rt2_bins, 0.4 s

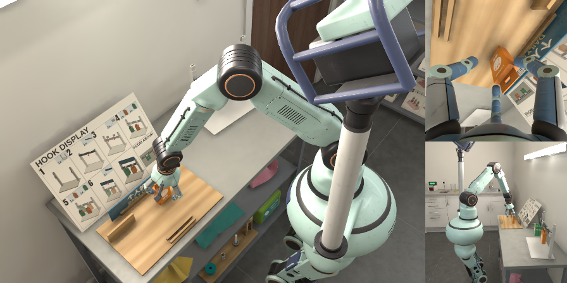R 480 194 101, 20 -5 -98, 94 -26 21, 71, tips 0 -44 146, 38 22 146, -38 22 146. Base. Camera -49 792 1264, 32 -56 -77, -89 -46 -3

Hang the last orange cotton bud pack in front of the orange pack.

0 131 127 117 128 128 128 181 128 132 128 124 125 127 132 125 127 128 128 128
